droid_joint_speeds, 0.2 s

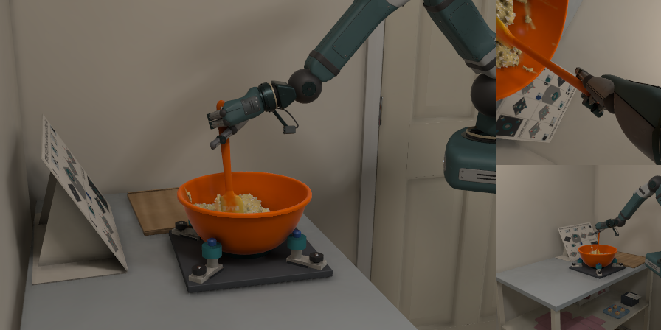R joints -32 30 109 -35 -76, 650 340 284, 93 -10 -34, 12 99 3, 0, tips 63 97 78, 23 45 58, 5 45 54. Torso joints 712. Base. Camera 29 1611 606, 36 -89 -28, -93 -38 0

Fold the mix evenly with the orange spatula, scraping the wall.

[-0.20, 0.12, -0.17, 0.04, 0.00, 1.00, 0.000, 0.000, 0.000, 0.000, 0.000, 0.000, 0.000, 0.000, 0.000, 0.000, 0.000, 0.000, 0.00]
